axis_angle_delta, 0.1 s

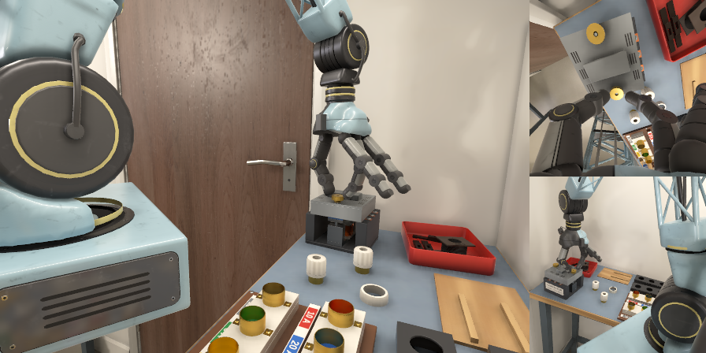R 551 35 138, 1 -3 -100, 9 -100 3, 25, tips 0 -26 176, 30 125 157, 0 23 178, -30 125 157. Camera 88 -397 264, 53 83 -17, 84 -54 0

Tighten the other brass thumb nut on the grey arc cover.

position: 0.0 0.0 0.2; rotation: 0.00 0.00 1.00 21.0; gripper: 2.4; thumb: 0.0 0.1 0.0; index: 0.0 0.0 0.0; middle: 0.0 0.0 0.0; ring: 0.0 0.0 0.0
